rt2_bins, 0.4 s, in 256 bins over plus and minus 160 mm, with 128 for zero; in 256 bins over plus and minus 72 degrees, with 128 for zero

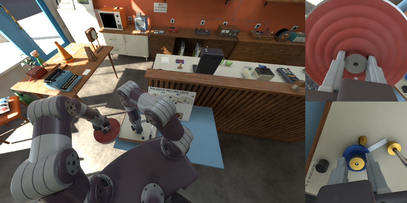R 326 -85 94, -1 0 -100, 100 -1 -1, 33. L 420 125 192, 0 0 -100, 0 -100 0, 38. Base. Camera 8 -35 930, 51 -29 -81, -49 -87 0

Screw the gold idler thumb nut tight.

0 128 128 128 129 128 220 166 128 128 128 128 128 128 181 128 128 128
